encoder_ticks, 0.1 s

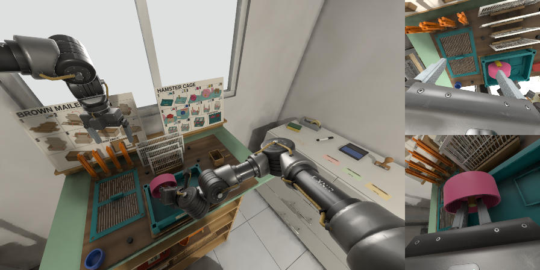R joints 74 6 -108 113 -18 -62 -38, 457 137 934, 57 61 -56, 36 -79 -50, 21. L joints 129 31 -128 94 -72 32 146, 554 308 1136, 0 0 -100, 0 -100 0, 110. Torso joints 772. Base. Camera 137 -4 1480, 78 -4 -63, -5 -100 0
2884,2116,821,3336,1841,1344,1619,21,3517,2399,586,3113,1229,2410,3714,110,772,0,0,2048

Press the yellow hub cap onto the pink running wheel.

2883,2116,826,3339,1829,1344,1628,32,3516,2399,586,3111,1229,2410,3713,110,772,0,0,2048
